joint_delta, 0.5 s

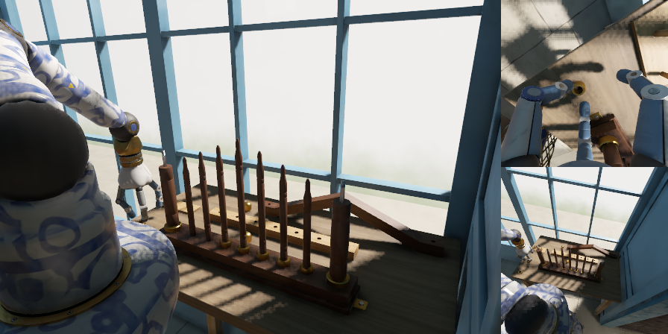R joints -74 66 -47 94 61 47 61, 440 329 38, 4 0 -100, 50 -87 2, 61, tips 0 -28 147, 53 31 147, -23 13 147. Torso joints 571. Base. Camera -115 -400 473, 79 51 -34, 53 -85 -4

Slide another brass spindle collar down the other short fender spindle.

R506525509489521490491491t500497500i481488500m496502500 T499 B500500500
